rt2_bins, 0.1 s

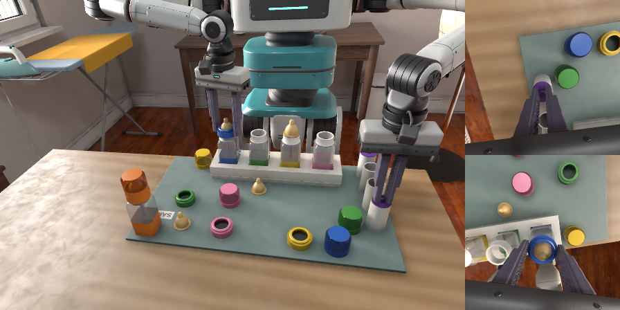R 333 -143 148, 0 0 -100, -29 -96 0, 52. L 501 227 98, 0 0 -100, 1 -100 0, 12. Base. Camera 1050 57 558, -80 -21 -56, -21 98 -7

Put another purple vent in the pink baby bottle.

0 128 128 128 129 128 87 171 128 128 128 128 128 128 255 128 128 128
